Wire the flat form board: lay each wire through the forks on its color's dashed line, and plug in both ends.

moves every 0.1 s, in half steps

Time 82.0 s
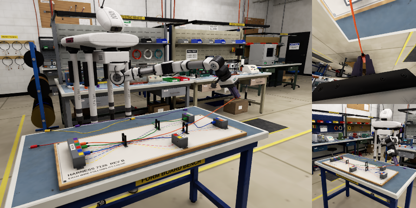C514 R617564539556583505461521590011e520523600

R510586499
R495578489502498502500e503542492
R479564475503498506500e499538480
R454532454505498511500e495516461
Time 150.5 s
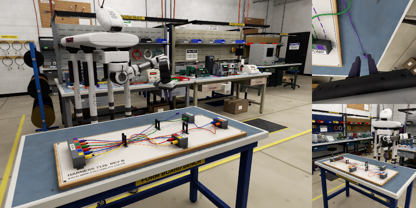C514 R523575584515596523420498560021e508514659

R576508583507492491500
R567530573507494491500
R556554562507494493500
R536578537
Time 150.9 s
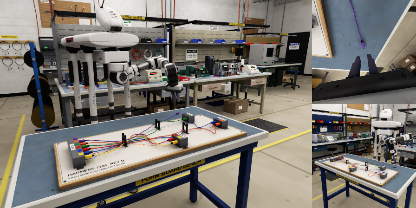C514 R536583598519594528417500556021e503516668

R516588514
R504578503e510542501
R498556500e508536499
R498530498
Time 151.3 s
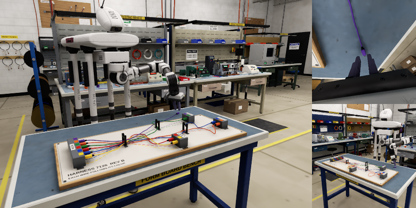C514 R536597599519594528417500556021e504524669

hold
hold
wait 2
R500512500
R498524502
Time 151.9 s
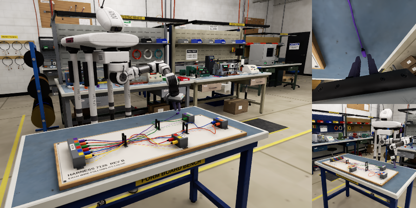C514 R537599599519594528417500556021e505526668

R498530502
R498526500
hold
R500504500
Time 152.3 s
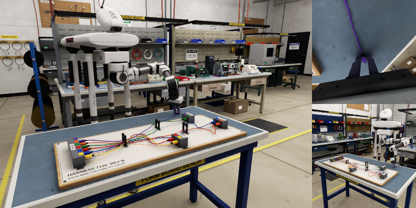C514 R536604599519594528417500556021e505528668

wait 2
R502500500500498500479
hold
R500500500
hold
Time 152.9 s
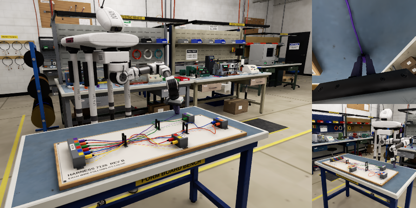C514 R536604599519594528417500556011e505528668

hold
hold
R500486500
R500458500
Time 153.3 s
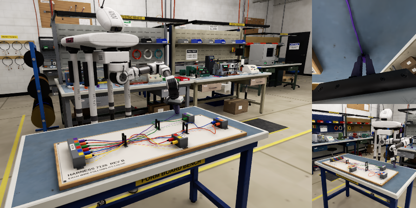C514 R536602599519594528417500556011e505528668

R500430500
R498408498
R497396492
R496392483500502500500e493452489
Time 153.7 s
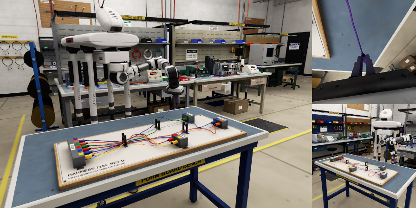C514 R536585599519594528417500556011e503518669

R494394471
R491400459500502500500
R489404448
R489404444502502500500
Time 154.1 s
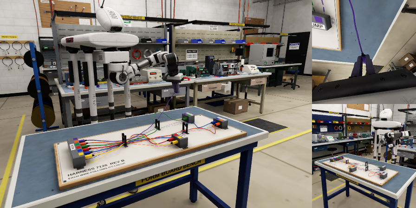C514 R534563591519594528418500557011e503508662

R489404442502504500500
R487406442500504500500
R487406444e511468445
R487406444500502500500e512472441
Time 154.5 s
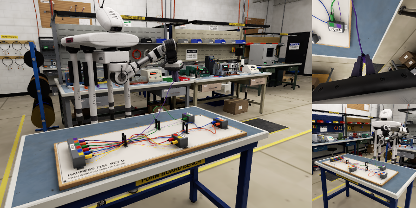C514 R531540577520594527419500559011e506498650

R499412447e508470441
R518422454500504500500
R546458476
R572510503
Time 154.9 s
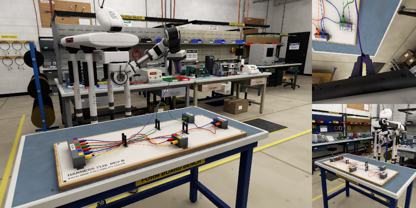C514 R537528570520594527420500560011e507493639

R577552526500500498500
R562574536
R538572533
R523558527
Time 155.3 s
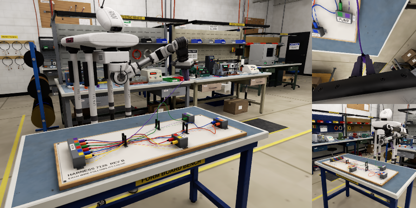C514 R549542576521594527420500561011e510501644

R514538516
hold
hold
hold
R500500500
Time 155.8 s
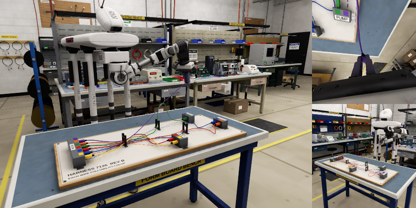C514 R550545578521594527420500561011e510503646

R504504501
R517522494
R532544486
R545562482
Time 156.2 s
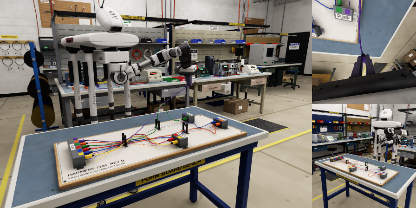C514 R554552576521594527420500560011e511506645

R549572482
R538582491
R526588499
R518592504498502500500
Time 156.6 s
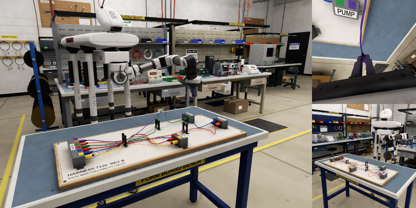C514 R561567574521594528420500560011e515514642

R516586502500508500500
R520560488500520500500
R524532469500532500500
R526510459500538500500
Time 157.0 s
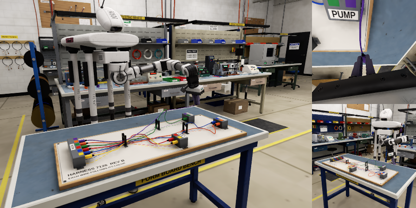C514 R566580572524594524429500570011e518520641

R522502458500540498500
R495496461500536498500
R461492463500528500500
R423486470498516500500e497494506
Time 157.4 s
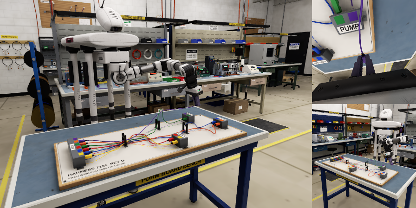C514 R563579563530594517450500587011e518520638

R400484479
R389484483
R385486485
R385490483
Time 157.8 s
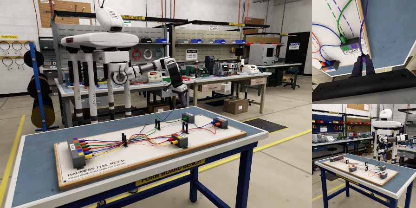C514 R540576559531594516452501587011e517517639

R392498480
R416530465
R448564453
R486580452
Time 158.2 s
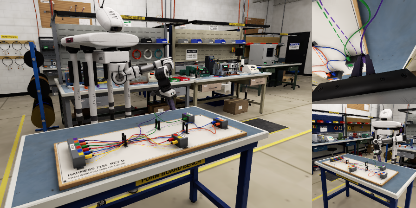C514 R525584551530594517451500587011e519518631

R515574462e515546460
R533552476
R539526491
R529508498
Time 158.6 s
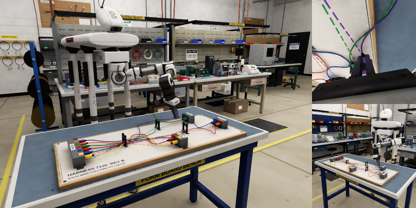C514 R531594547530594517451500587011e522525625

hold
hold
hold
hold
R482492518499504504500
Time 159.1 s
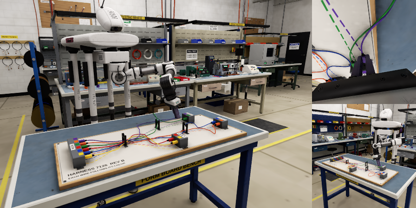C514 R532594547530594516451500587011e522525626

R459484535497506508500
R439476549494510511500
R424474555494512513500
R409478547494516517500
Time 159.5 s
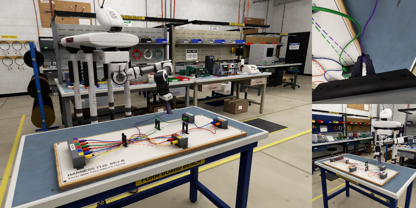C514 R518589557524597510458501591011e519523637

R399484533493520519500e488512545
R391490514493522523500e495520522
R390494496495524526500e504524497
R395500470495526526500e515530466
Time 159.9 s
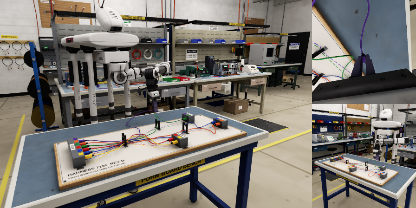C514 R496587558509600503474500597011e518526643

R404506445495526526500
R425510424495524526500
R449512411497522524500
R485516411497514520500
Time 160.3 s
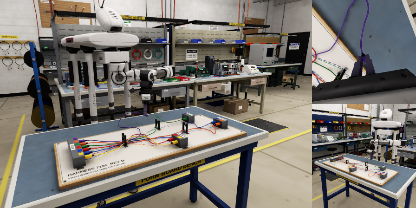C514 R483589544494600500489499599011e522533627

R517518417496508514500
R543516435497504508500
R552514454
R553510479
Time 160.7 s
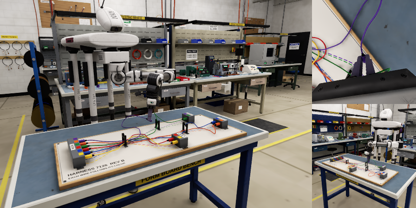C514 R491592530486599499493500600011e523537617

R551506499500498500500
R547502508
R543502508
R536506499
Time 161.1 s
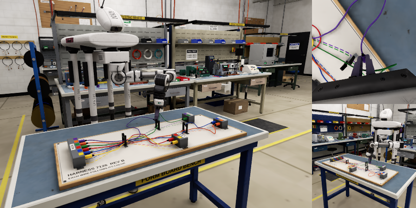C514 R500593531486599499492500600011e523538620

R532510488
R527512481
R523512481
R514508488
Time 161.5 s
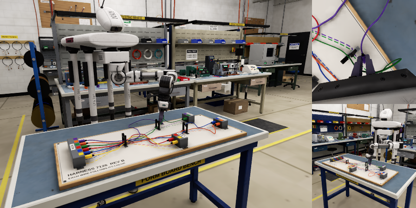C514 R505596528486599499492500600011e523539618

hold
hold
hold
R482500514
R464502526
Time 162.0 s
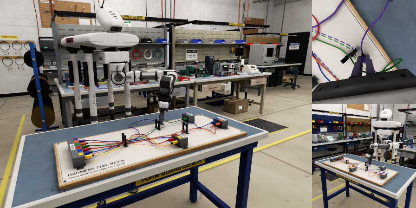C514 R504596528486599499492500600011e523539618

R449500522
R439496506
R432490495
R435482489500496498500
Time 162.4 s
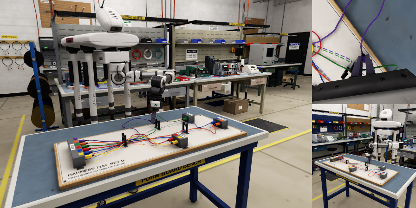C514 R492595530487599499492500600011e523538618

R457458492503484492500e498468467
R480434495508472487500e496446467
R494422499510468483500e494436469
R498422500510468483500e490430470
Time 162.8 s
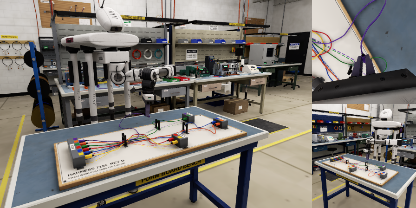C514 R487585529494600501478497598011e523528612

R500424500508466483500
R500422500508466483500
R500420500510466483500
R500422500510466483500
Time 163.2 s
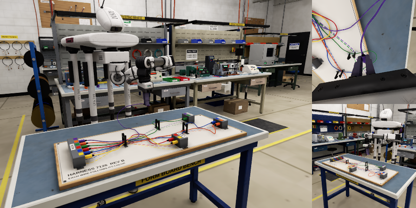C514 R486566529506599509452495588011e519513606

R502422502511466481500
R505420507511468481500
R514418516510468483500
R527416528508468483500
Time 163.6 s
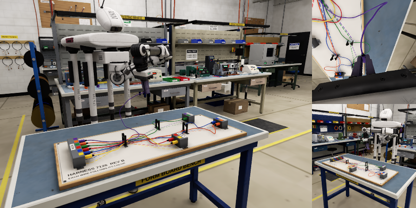C514 R487552530515597518434496575011e513499603

R545422544508472485500
R559432560508478489500
R572450570505486493500
R579466575
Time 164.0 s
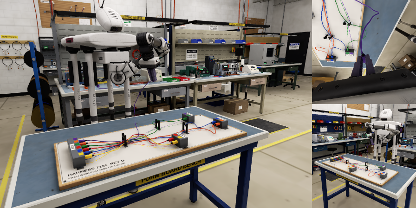C514 R499535542520594526421500561011e510491613

R581476577
R580480579e497506584
R581482577e487500581
R583482575e484500575
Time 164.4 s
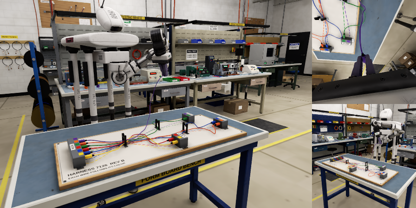C514 R516530559520594527421500561011e509493631

R590488564e488506559
R596496553
R602512536
R602526523
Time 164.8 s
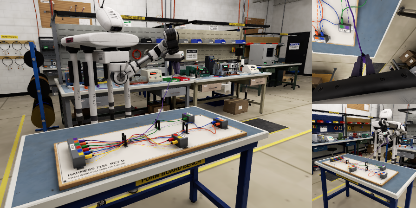C514 R536530571520594527421500561011e508496641

R582552523500500498500
R557570528
R533566526500500498500
R519548521
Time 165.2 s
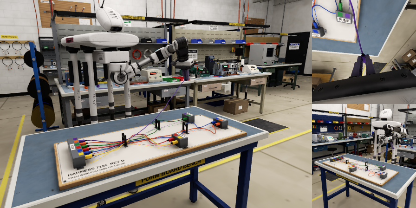C514 R549542576520594527420500560011e510503645

R509526509
hold
R500500500
R500500500
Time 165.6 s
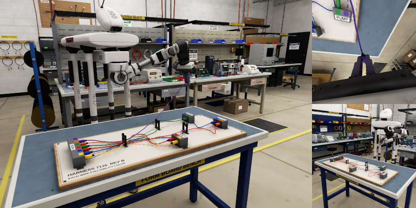C514 R550545578521594527420500561011e510504646

hold
hold
R503526506
R508556513
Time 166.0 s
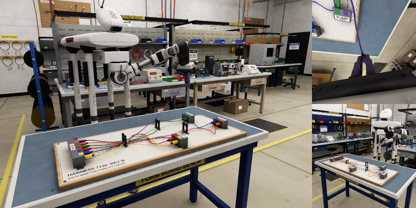C514 R550546578521594527420500561011e511505647

R514578518
R514584520
R512588518e502528518
R511590511e499510510
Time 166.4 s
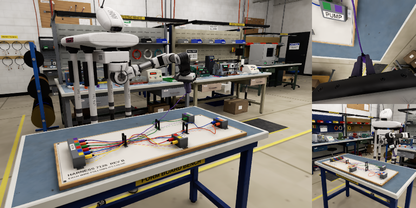C514 R553564582521594527420500560011e512512651

R516588502500506500500
R524578489500512500500
R539550465500522500500
R550520444500534500500
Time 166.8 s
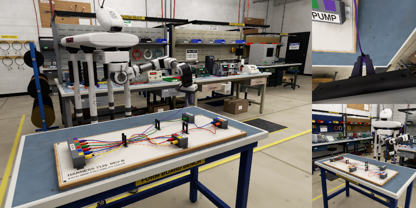C514 R557579581522594526424500565011e514517649

R553502434500540498500
R547498434498538498500
R514494439498532498500
R470490450500524500500
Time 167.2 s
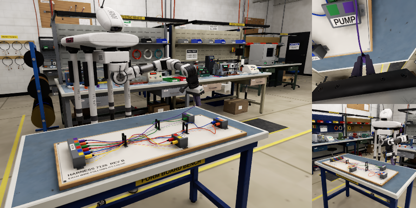C514 R566580566529594518446500584011e518519639

R426484464500514500500
R400484477
R389486483
R387486485e496486497
